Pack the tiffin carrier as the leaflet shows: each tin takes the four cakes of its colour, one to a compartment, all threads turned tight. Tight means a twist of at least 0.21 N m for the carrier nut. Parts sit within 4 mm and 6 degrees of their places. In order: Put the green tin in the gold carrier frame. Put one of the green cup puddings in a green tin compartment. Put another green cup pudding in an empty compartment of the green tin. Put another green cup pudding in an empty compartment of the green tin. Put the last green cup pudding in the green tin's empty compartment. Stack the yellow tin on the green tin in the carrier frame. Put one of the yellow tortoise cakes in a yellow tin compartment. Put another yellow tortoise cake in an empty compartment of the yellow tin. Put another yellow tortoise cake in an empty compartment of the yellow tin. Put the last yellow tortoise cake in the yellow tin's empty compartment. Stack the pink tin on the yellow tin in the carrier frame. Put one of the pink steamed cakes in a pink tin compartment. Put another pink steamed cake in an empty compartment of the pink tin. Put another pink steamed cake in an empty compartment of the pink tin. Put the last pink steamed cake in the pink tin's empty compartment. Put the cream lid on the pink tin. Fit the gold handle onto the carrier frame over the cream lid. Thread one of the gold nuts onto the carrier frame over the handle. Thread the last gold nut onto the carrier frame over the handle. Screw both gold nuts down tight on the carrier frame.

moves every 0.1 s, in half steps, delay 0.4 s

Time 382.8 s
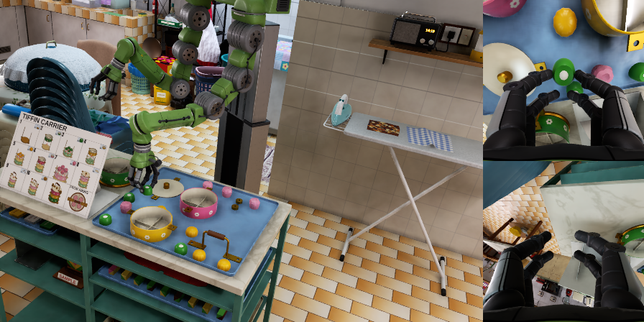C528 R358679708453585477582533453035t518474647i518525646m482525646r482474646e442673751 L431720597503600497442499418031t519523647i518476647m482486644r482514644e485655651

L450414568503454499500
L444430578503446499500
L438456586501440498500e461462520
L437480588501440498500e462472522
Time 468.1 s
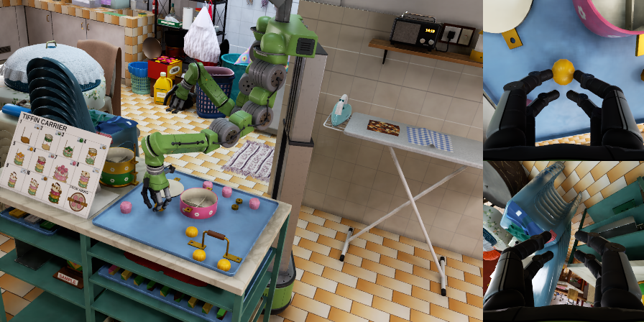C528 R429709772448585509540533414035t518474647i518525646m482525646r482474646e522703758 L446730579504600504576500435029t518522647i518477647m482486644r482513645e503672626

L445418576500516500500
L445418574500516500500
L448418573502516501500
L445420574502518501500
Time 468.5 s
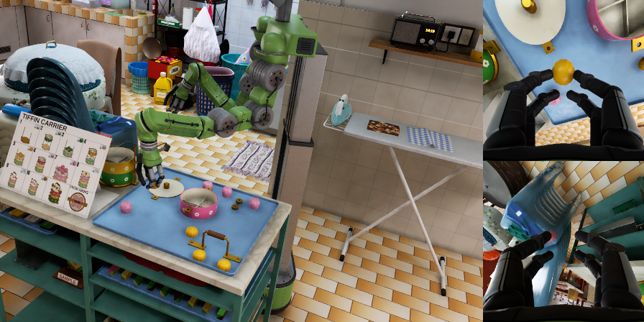C528 R429709772448585508540533414035t518474647i518525646m482525646r482474646e522703758 L437713591504600503570500428029t518521647i518477647m482486644r482513645e498663630

L443432580500518500500
L439444584500518500500
L435466587502518501500
L435484587502518501500
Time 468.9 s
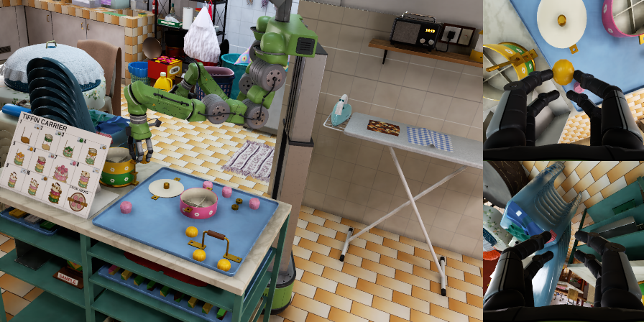C528 R429709772448585508540533414035t518474647i518525646m482525646r482474646e522703758 L425695606504600503561500421028t518521647i518477647m482486644r482513645e491651635

L447500575502516501500
L460506557501514503500
L474508539501510503500
L484506526499506502500
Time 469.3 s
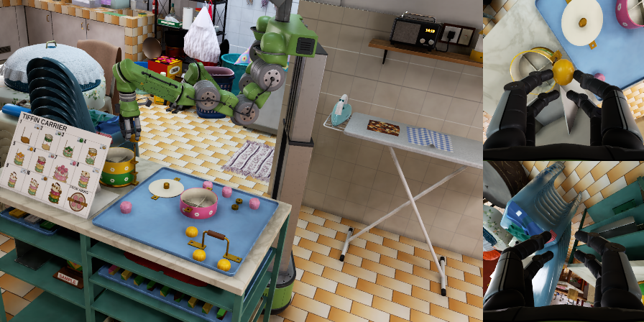C528 R429709772448585508540533414035t518474647i518525646m482525646r482474646e522703758 L411684624505600502550499413028t518521647i518477647m482486644r482513645e480641642

L493504512
L498504505
L501500503501502503500
hold
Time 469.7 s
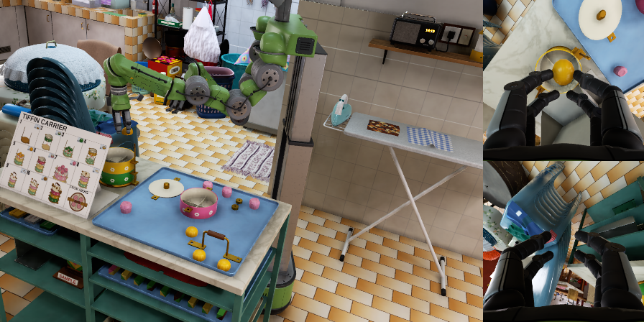C528 R429709772448585508540533414035t518474647i518525646m482525646r482474646e522703758 L402685637506600502540500408028t518521647i518477647m482486644r482513645e473640647

hold
hold
hold
hold
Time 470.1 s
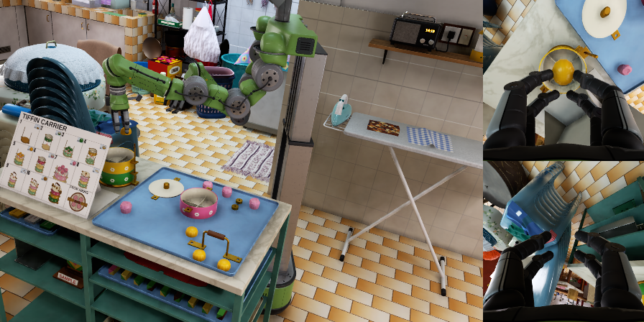C528 R429709772448585508540533414035t518474647i518525646m482525646r482474646e522703758 L400686639505600502539500408028t518521647i518477647m482486644r482513645e472641648

hold
L503500499
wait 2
L504498500
hold
L504500500
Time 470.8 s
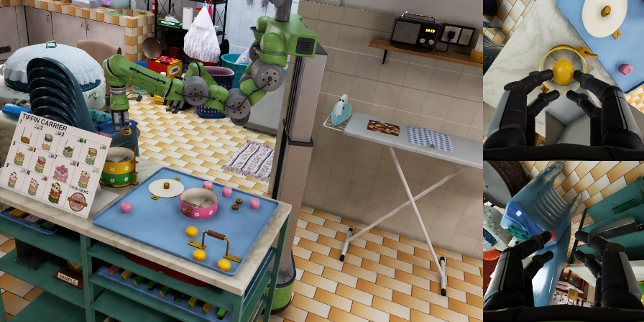C528 R429709772448585508540533414035t518474647i518525646m482525646r482474646e522703758 L400686639505600502539500408028t518521647i518477647m482486644r482513645e472641648

L502510501
L502528501
L504558502e500532500
L504582502
L504596502
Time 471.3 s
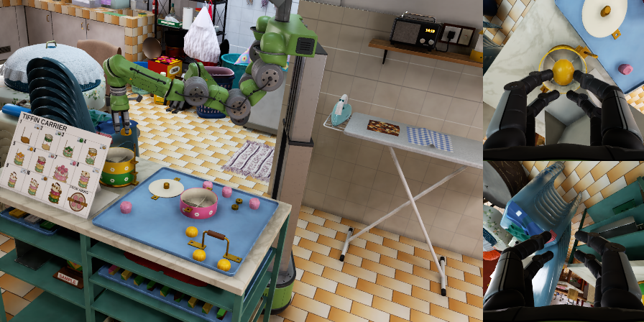C528 R429709772448585508540533414035t518474647i518525646m482525646r482474646e522703758 L400686639505600502539500408028t518521647i518477647m482486644r482513645e472641648

L503596499500500500500
L504584500
L503566499
L502548501
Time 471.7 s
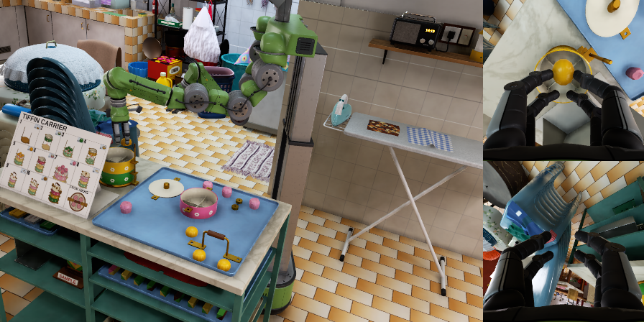C528 R429709772448585508540533414035t518474647i518525646m482525646r482474646e522703758 L400700639506600502539500408028t518521647i518477647m482486644r482513645e472648648

L502532501t500496499i500507498
L504516502t500499500i500502499
Lt500501500i500499500m500499500r500501500
L503498499t500501500m500498500r500502500
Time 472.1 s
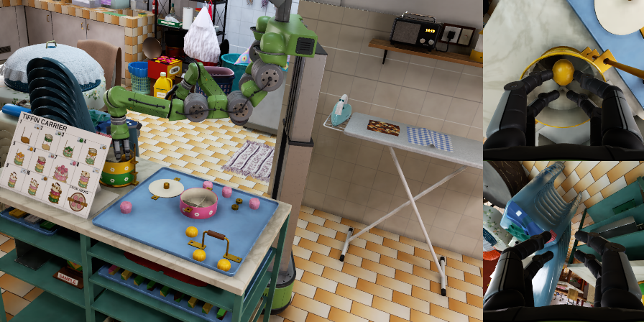C528 R429709772448585508540533414035t518474647i518525646m482525646r482474646e522703758 L400717639506600502539499408028t518521647i518477647m482486644r482513645e473658648

Lt500502500i500498500m500497500r500503500
Lt500502500i500497500m500497500r500503500
Lt500505500i500495500m500492501r500508501
Lm500491502r500510502
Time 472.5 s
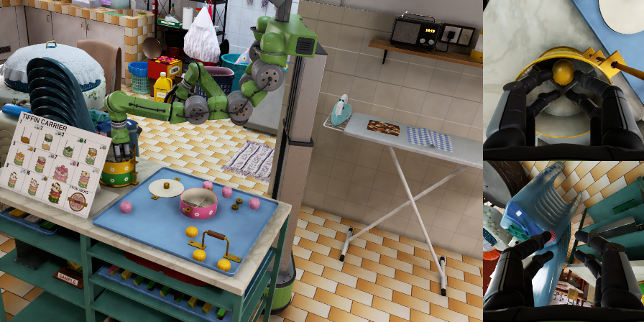C528 R429709772448585508540533414035t518474647i518525646m482525646r482474646e522703758 L400721639506600502539500408031t518523647i518476647m482486644r482513645e474661648

Lt500502500i500499500m500492502r500509502
Lm500495501r500506501
Lt500501500
Lm500498500
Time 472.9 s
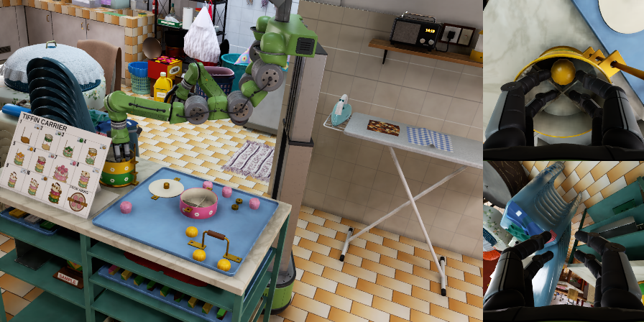C528 R429709772448585508540533414035t518474647i518525646m482525646r482474646e522703758 L400721639506600502539500408038t518526647i518472647m482480645r482519645e474661648

Lr500501500
Lt500502500
hold
Lt500504500i500499500m500498500r500502500
L502492501
L502482501t500504500r500502500
L503462499t500501500
L504440500t500502500i500496500m500496500r500504500
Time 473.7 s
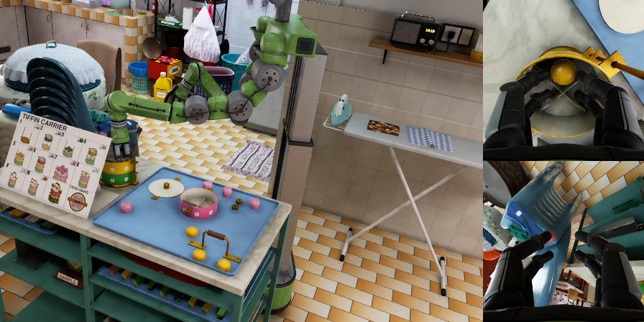C528 R429709772448585508540533414035t518474647i518525646m482525646r482474646e522703758 L400721639506600502539500408040t519528646i518472647m482473646r482527647e474661648

L504412500t500502500
L505392498
L517384486501506498500
L533392471501516498500
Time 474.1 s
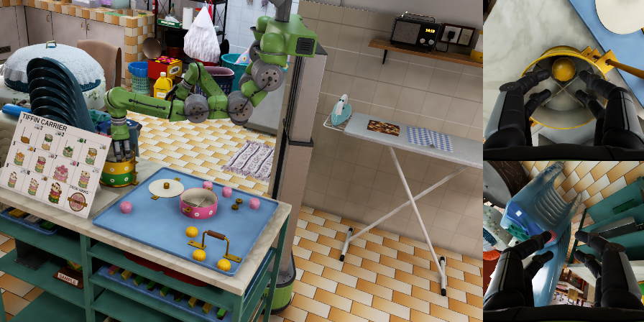C528 R429709772448585508540533414035t518474647i518525646m482525646r482474646e522703758 L400715639505600502539500408044t519531646i518471647m482471646r482529647e474659648

Re498500499 L557426444501528498500e538444479
L579464421499536497500
L589490408499542497500
L591502407499544497500e561508470
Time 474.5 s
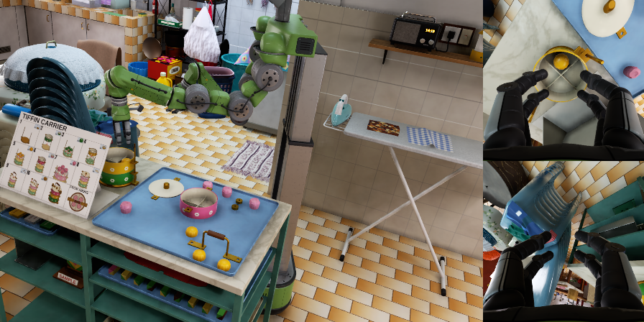C528 R429709772448585508540533414035t518474647i518525646m482525646r482474646e522703758 L402693637505600502536500407049t519533646i518468647m482467646r482533647e474649647

L590516411499542497500e556524472
Re496502500 L587530412499542497500e553536473
L584542415499540497500e550534476
Re497498501 L583548416499540497500e548538480
